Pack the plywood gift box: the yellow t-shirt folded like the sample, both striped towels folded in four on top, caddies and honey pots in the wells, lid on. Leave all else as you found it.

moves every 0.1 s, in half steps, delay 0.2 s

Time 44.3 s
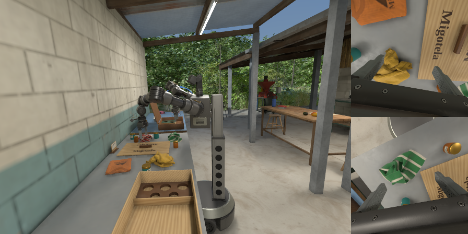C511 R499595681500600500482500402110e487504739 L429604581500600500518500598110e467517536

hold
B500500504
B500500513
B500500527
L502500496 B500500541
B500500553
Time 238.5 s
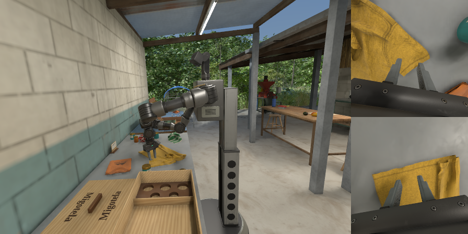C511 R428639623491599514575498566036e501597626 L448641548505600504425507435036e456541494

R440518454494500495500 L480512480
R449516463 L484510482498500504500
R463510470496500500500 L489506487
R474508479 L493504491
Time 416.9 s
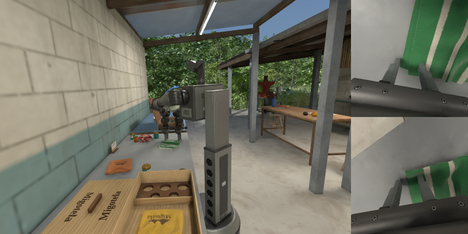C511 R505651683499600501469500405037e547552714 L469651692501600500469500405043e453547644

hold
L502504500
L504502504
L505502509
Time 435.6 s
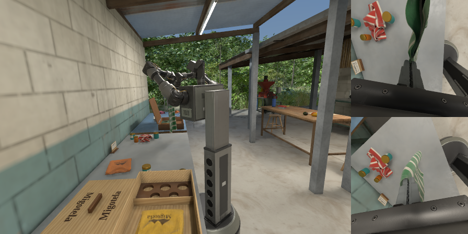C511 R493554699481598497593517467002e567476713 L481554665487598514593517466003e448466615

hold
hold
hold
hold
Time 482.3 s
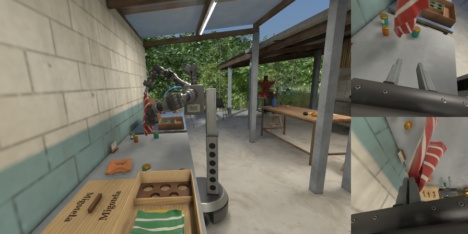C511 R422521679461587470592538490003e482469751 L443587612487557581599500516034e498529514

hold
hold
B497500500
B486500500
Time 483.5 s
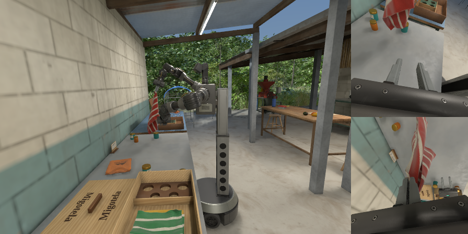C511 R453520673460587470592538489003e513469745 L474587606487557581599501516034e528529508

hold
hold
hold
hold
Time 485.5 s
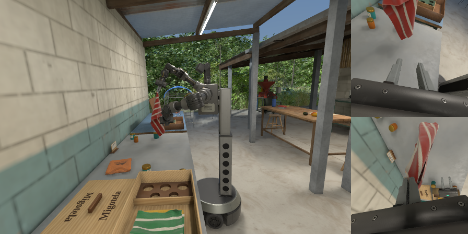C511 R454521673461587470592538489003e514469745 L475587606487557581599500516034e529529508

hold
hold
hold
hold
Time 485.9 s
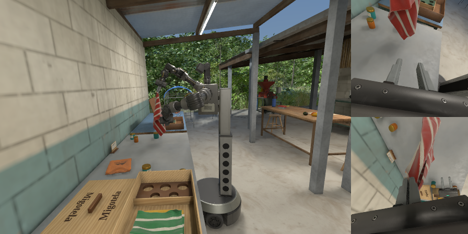C511 R454521673461587470592538489003e514469745 L475587606487557581599500516034e529529508

hold
hold
hold
hold
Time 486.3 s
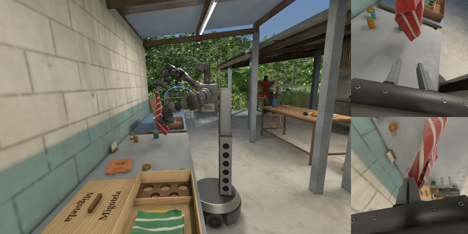C511 R454521673461587470592538489003e514469745 L475587606487557581599500516034e529529508

hold
hold
hold
hold
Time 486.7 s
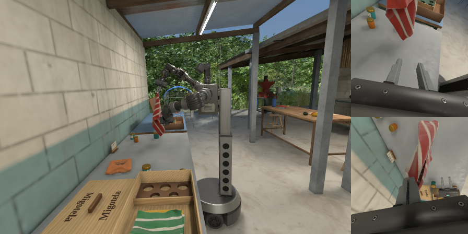C511 R454521673461587470592538489003e514469745 L475587606487557581599500516034e529529508

hold
hold
hold
hold
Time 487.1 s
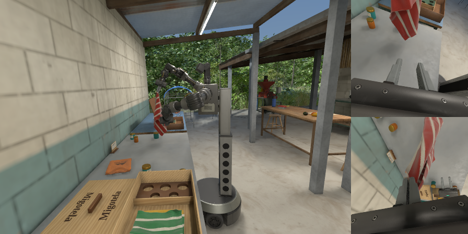C511 R454521673461587470592538489003e514469745 L475587606487557581599500516034e529529508

hold
hold
hold
hold
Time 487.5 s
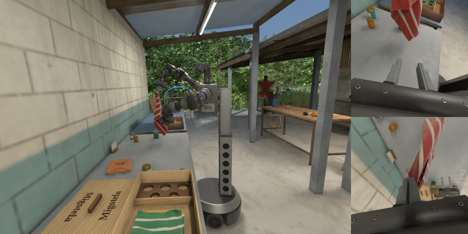C511 R454521673461587470592538489003e514469745 L475587606487557581599500516034e529529508

hold
hold
hold
hold
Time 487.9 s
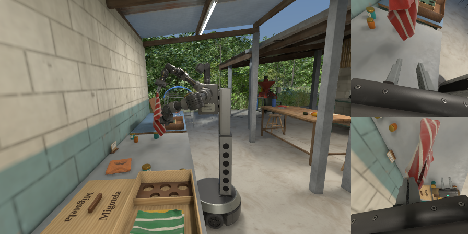C511 R454521673461587470592538489003e514469745 L475587606487557581599500516034e529529508

hold
hold
hold
hold
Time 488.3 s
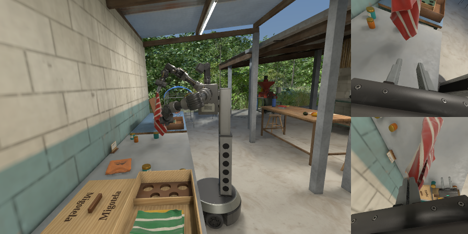C511 R454521673461587470592538489003e514469745 L475587606487557581599500516034e529529508

hold
hold
hold
hold
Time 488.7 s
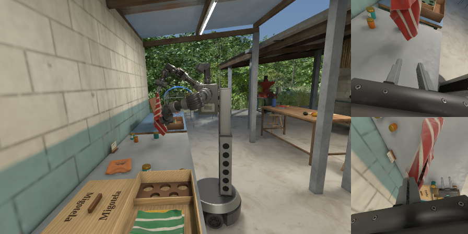C511 R454521673461587470592538489003e514469745 L475587606487557581599500516034e529529508

hold
hold
hold
hold
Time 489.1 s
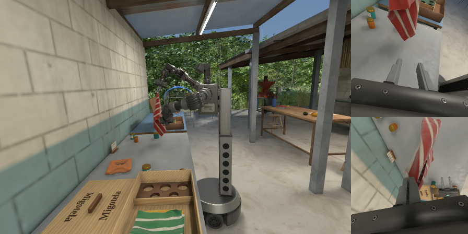C511 R454521673461587470592538489003e514469745 L475587606487557581599500516034e529529508

hold
hold
hold
hold
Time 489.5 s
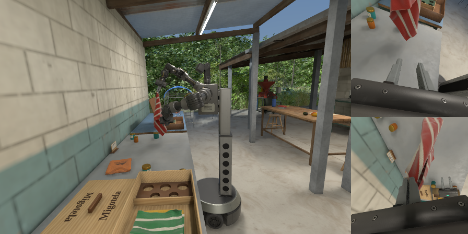C511 R454521673461587470592538489003e514469745 L475587606487557581599500516034e529529508

hold
hold
hold
hold
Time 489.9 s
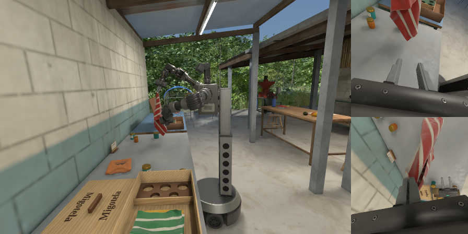C511 R454521673461587470592538489003e514469745 L475587606487557581599500516034e529529508

hold
hold
hold
hold
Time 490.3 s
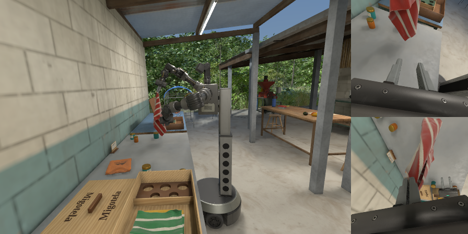C511 R454521673461587470592538489003e514469745 L475587606487557581599500516034e529529508

hold
hold
hold
hold
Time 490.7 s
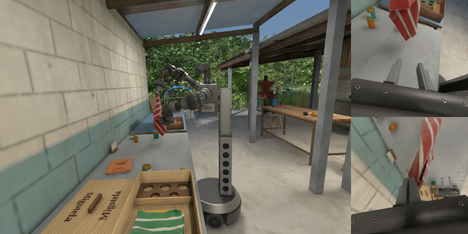C511 R454521673461587470592538489003e514469745 L475587606487557581599500516034e529529508

hold
hold
hold
hold
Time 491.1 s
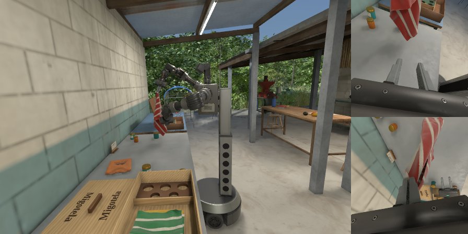C511 R454521673461587470592538489003e514469745 L475587606487557581599500516034e529529508

hold
hold
hold
hold
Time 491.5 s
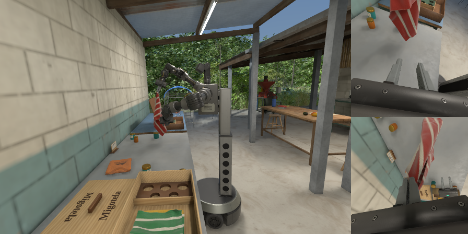C511 R454521673461587470592538489003e514469745 L475587606487557581599500516034e529529508

hold
hold
hold
hold
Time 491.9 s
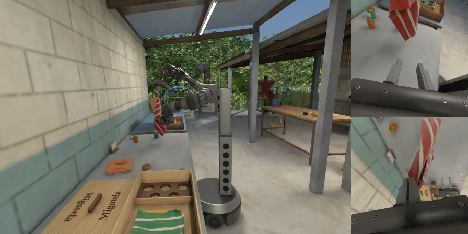C511 R454521673461587470592538489003e514469745 L475587606487557581599500516034e529529508

hold
hold
hold
hold
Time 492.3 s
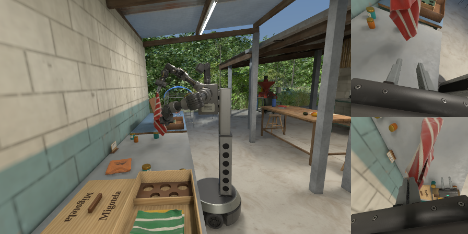C511 R454521673461587470592538489003e514469745 L475587606487557581599500516034e529529508

hold
hold
hold
hold
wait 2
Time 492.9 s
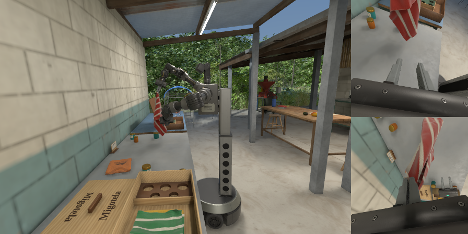C511 R454521673461587470592538489003e514469745 L475587606487557581599500516034e529529508

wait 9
R500500496496504496500 L498500496
R503502488493510493500 L497502488
R504504480485516489500 L496504480500502500500
R504504474481522484500 L496506474
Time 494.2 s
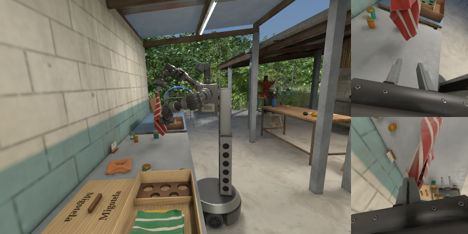C511 R454521673462587469593535486003e514470745 L475587605487557581599500515034e530529508

R505504470480524482500 L497508472500504500500
R505504470480524482500 L495508471
R505504470480524482500 L495506471
R505504470478524482500 L495506471500502500500
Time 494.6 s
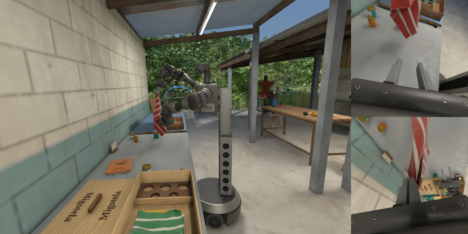C511 R455522667466587464592522468003e511473743 L474589599489557581599500514034e532529507

R505504470480524482500 L495506471
R505504470480524482500 L495506471500504500500
R505504470480526482500 L495506469
R505502470478526482500 L495508469
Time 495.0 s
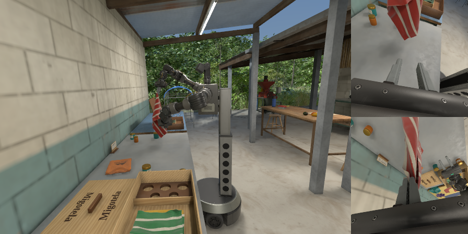C511 R456523661471585457587506451003e508477742 L473590594490557582599500512034e533529507

R505502472480524482500 L493508471498502500500
R505502472480524482500 L494506473
R503504470480524482500 L495506471500504500500
R503504468480524482500 L495506471
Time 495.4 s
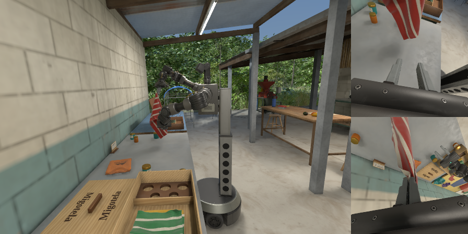C511 R456523656473582450578488438003e505482742 L472591588491557581599500510034e534529507

R504506462480524480500 L495508471
R504506460480522478500 L494510473500502500500
R504508456480522478500 L496512476
R504510454480520478500 L496512478502502500500
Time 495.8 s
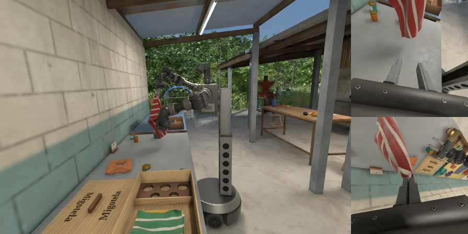C511 R457524649475579443564469429003e502487740 L471593582493557582600500509034e534529507

R505510452480522476500 L496512478
R505510452480520476500e488524481 L496512478502502500500
R505508452480520476500e488526479 L496512476502502500500
R505510452480520476500 L496512476502502500500
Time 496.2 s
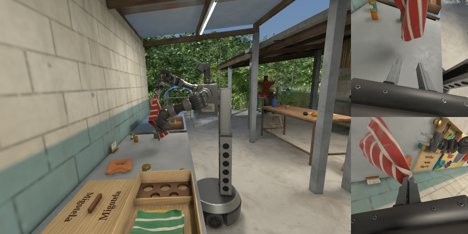C511 R457526640479574437547451427003e499493736 L470595578494556583600500508034e534529507

R505508452480522476500 L496512478502502500500
R502510454482522476500 L496510478502502500500
R504510454482520476500 L496512478
R504512456482520478500 L496512478502500500500
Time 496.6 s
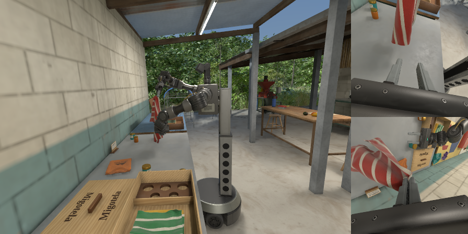C511 R458528630481569430528436429003e496499731 L469598573495554584600500506034e533530507

R504520462484518480500 L496512482502500500500
R502528474487514485500 L497510488502502500500
R501546492493508489500 L498510498
R501558506498504496500 L499510506
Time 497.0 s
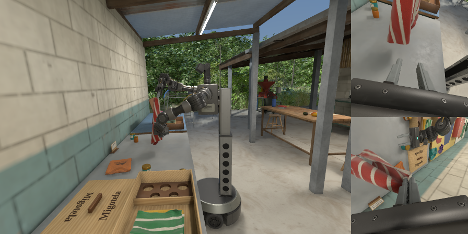C511 R459532623482564426510426433003e494507728 L468600569495553584600500506034e532530507

R501558512502502500500 L501510510
R501550512504500500500 L501508510
R501536510 L501504506
R501526508 L502504504
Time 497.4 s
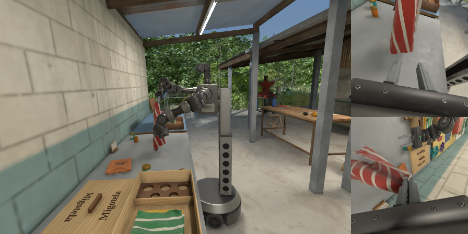C511 R459543624481565426508426433003e493515730 L468602571496553584600500505034e531531508

R502514504 L500502502
R500506502
hold
hold
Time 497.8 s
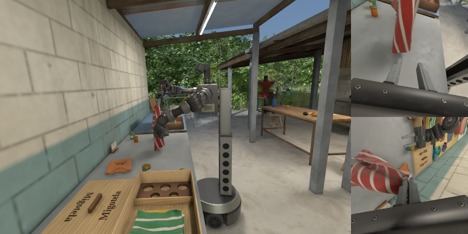C511 R459546625482565427508426433003e493517731 L468603571496553584600500505034e530531508

hold
hold
hold
hold
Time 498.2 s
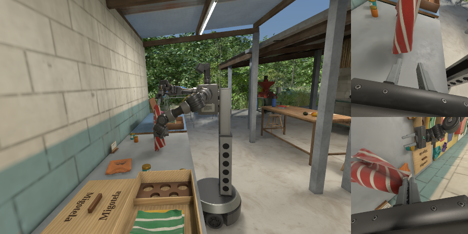C511 R459546625482565427508427433003e493517731 L468603571496553585600500505034e530531508

hold
hold
hold
hold
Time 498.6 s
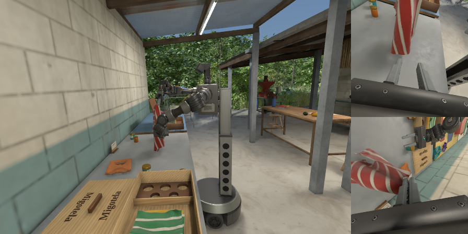C511 R459546625482565427508427433003e493517731 L468602571496553584600500505034e530531508

hold
hold
hold
hold
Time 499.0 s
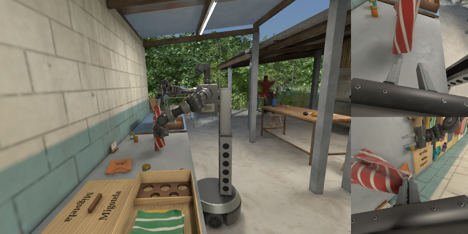C511 R459546625482565427508427433003e493517731 L468602571496553584600500505034e530531508

hold
hold
hold
hold
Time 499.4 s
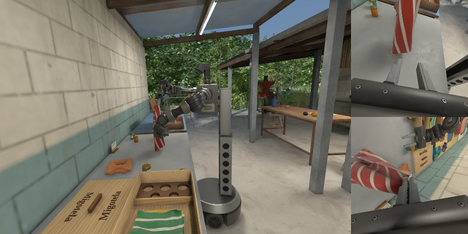C511 R459546625482565427508427433003e493517731 L468603571496553584600500505034e530531508

hold
hold
hold
hold
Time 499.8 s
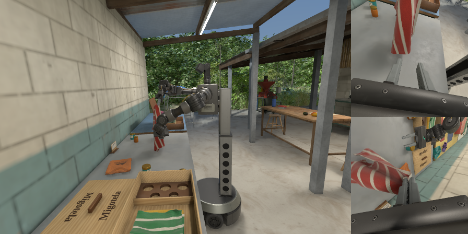C511 R459546625482565427508427433003e493517731 L468603571496553584600500505034e530531508

hold
hold
hold
hold
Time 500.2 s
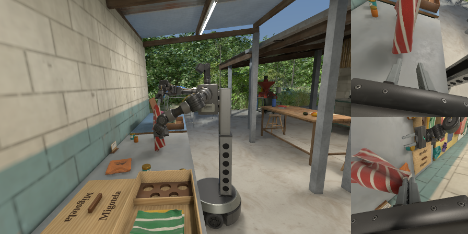C511 R459546625482565427508427433003e493517731 L468603571496553584600500505034e530531508

hold
hold
hold
hold
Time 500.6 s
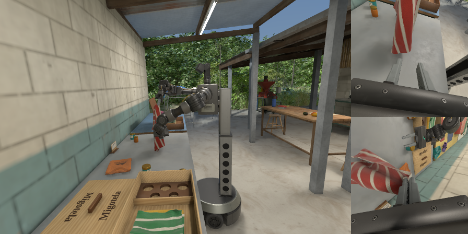C511 R459546625482565427508427433003e493517731 L468603571496553584600500505034e530531508

hold
hold
hold
hold
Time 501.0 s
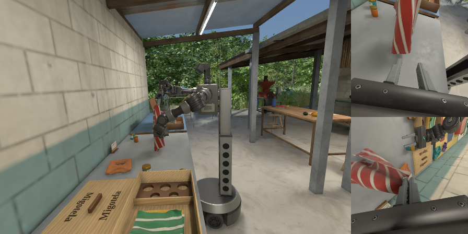C511 R459546625482565427508427433003e493517731 L468603571496553584600500505034e530531508

hold
hold
hold
hold
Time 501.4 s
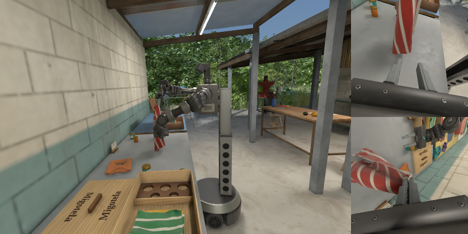C511 R459546625482565427508427433003e493517731 L468603571496553584600500505034e530531508

hold
hold
hold
hold
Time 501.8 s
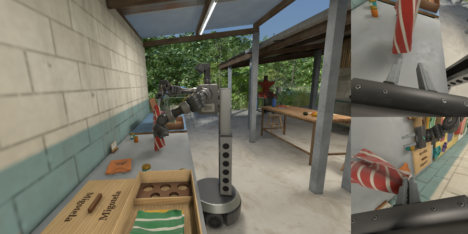C511 R459546625482565427508427433003e493517731 L468603571496553584600500505034e530531508

hold
hold
hold
hold
